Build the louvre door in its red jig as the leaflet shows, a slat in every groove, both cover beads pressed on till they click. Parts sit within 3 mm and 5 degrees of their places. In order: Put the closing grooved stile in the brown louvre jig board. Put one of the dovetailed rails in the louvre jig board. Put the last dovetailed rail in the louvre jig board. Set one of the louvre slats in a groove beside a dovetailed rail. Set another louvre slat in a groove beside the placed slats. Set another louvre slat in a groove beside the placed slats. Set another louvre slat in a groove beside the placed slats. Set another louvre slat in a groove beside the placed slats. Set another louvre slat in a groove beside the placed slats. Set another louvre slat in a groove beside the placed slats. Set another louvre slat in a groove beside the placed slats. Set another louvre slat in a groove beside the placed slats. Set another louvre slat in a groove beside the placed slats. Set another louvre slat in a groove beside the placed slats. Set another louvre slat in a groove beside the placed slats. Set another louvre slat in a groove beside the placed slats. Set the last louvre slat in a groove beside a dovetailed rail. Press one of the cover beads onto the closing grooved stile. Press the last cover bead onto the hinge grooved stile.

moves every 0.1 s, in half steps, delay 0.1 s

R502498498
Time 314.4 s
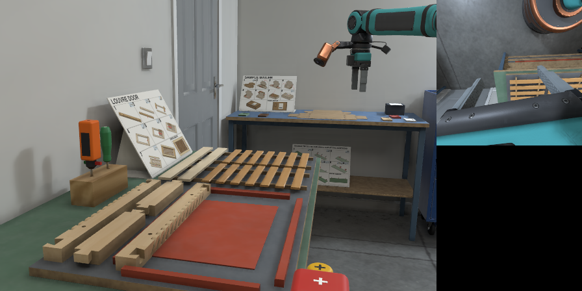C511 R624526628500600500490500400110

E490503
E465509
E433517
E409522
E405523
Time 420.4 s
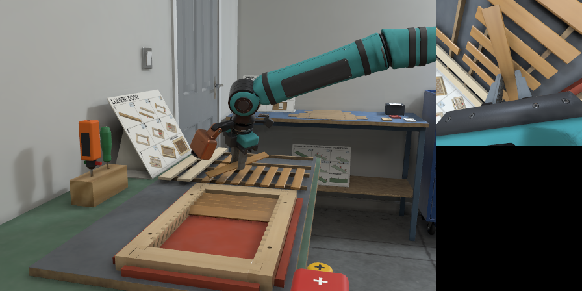C511 R511578557496591542549538422025

R484494354522540514500
R483494355521542511500
R485492354521542512500
R484492353521542511500
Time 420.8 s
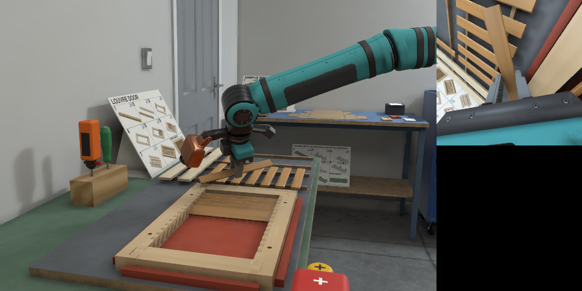C511 R508577535501585552529550418025

R486492354521542511500
R486494353522542512500
R485494354522542513500
R486496357523542511500
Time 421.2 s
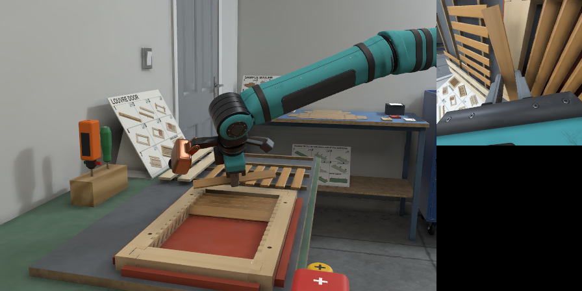C511 R506576513508579561508560421025

R488502361521540510500
R490512378518534508500
R492524406514526507500
R496528438509518505500
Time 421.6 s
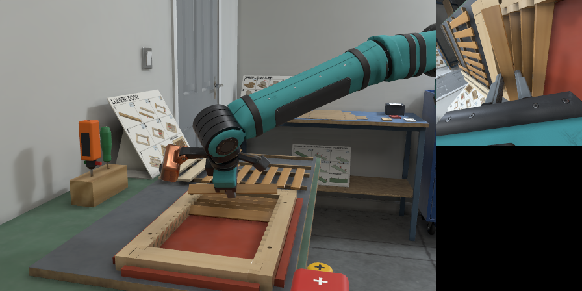C511 R504577492517573567489569428025

hold
hold
hold
hold
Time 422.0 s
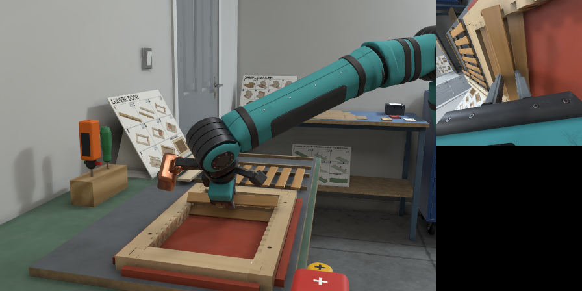C511 R503581486519571568484570431025

hold
hold
hold
R501498506
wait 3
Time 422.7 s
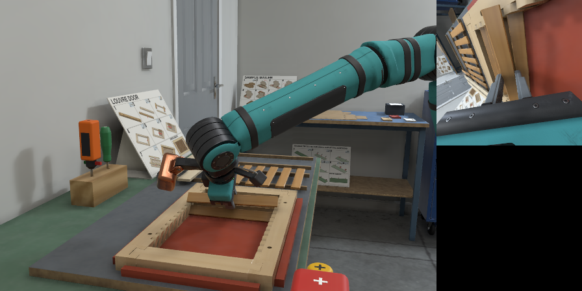C511 R503581487519571568484570431025

R502498501
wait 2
R501502496
R500506492499500502500
R500510490
R498508490
